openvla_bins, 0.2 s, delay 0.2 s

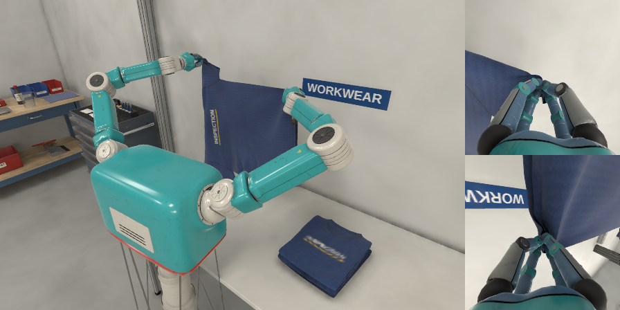R 244 -250 1166, 14 -37 92, -76 -64 -14, 1, tips 0 -5 123, 7 0 128, 0 10 126, -6 0 127. L -161 -463 1386, 55 -37 75, -74 -63 24, 0, tips 0 4 124, 7 0 125, 0 -9 126, -7 0 127. Base. Camera 1014, -4 -88 -48

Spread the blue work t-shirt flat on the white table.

125 117 119 130 132 126 0 128 128 128 128 128 128 128 128 128 128 128 128 126 118 119 141 123 146 0 128 128 128 128 128 128 128 128 128 128 128 128 128 128 128
